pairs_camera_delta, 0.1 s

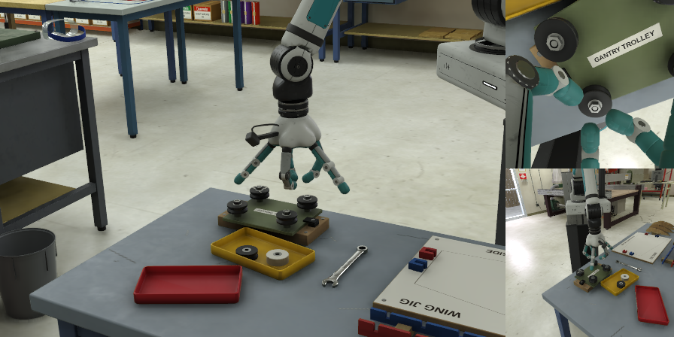R 90 33 1600, 6 95 32, 39 -32 86, 30, tips 0 -23 132, 113 -37 129, 13 19 133, -13 19 133, -112 -37 130. Base. Camera 690, -4 -94 -35

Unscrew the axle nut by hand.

position x=-31 y=-9 z=+29 rotation rx=+0.9 ry=+19.9 rz=+6.6 grip=+1 thumb thumb_x=+0 thumb_y=+1 thumb_z=-1 index index_x=+1 index_y=+0 index_z=-1 middle middle_x=+0 middle_y=+0 middle_z=-1 ring ring_x=-1 ring_y=+0 ring_z=-1 little little_x=-1 little_y=+0 little_z=+0
